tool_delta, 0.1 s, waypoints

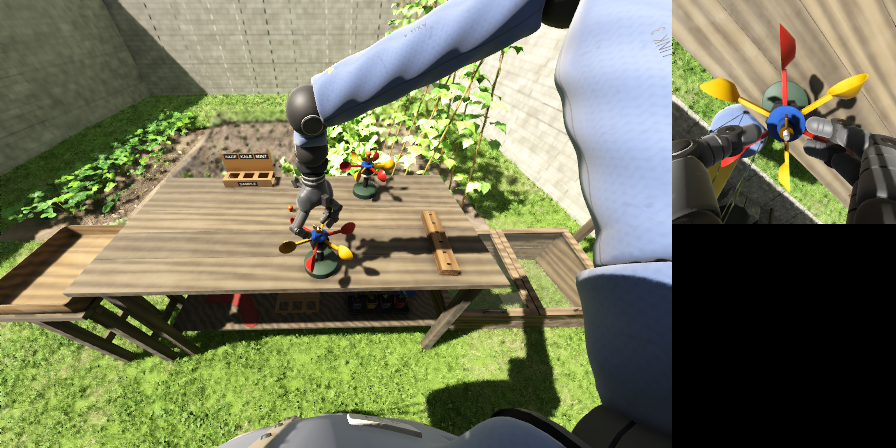R -58 500 489, 0 100 0, 69 0 72, 51, tips 0 -38 163, 15 35 162, -15 36 162. Base. Camera 1508, 0 70 72, 100 0 0

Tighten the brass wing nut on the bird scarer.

R500500506500500500495t500502497i500496498m500496498 B500500500
